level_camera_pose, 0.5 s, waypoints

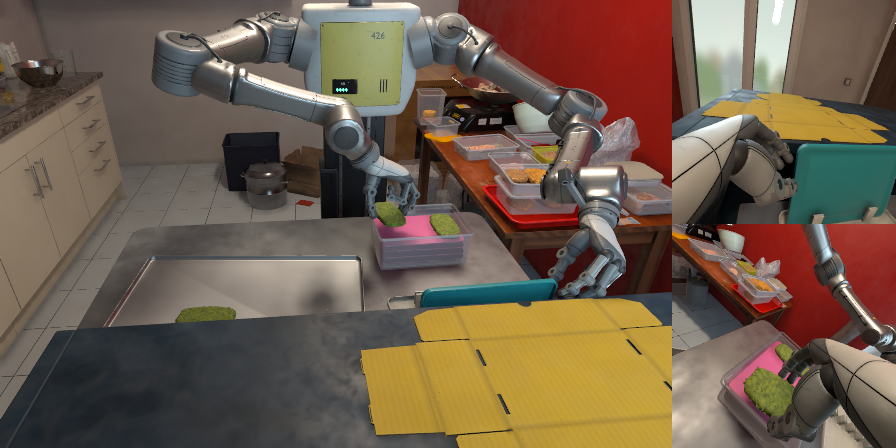R 115 491 951, 1 100 1, 96 -1 28, 56, tips 13 15 134, 26 87 135, 7 87 135, -11 45 62. L 373 481 640, -67 69 -29, -25 16 96, 22, tips 15 -32 135, 26 -70 135, 7 -70 135, -11 -44 71. Base. Camera 614, 0 48 87, 100 1 0
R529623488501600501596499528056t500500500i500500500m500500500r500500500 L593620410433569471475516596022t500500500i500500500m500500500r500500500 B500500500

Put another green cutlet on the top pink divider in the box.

R538623490502600501599498511041t500508499i500497499m500497500r500500501 L593620410433569472475515596023m500499500
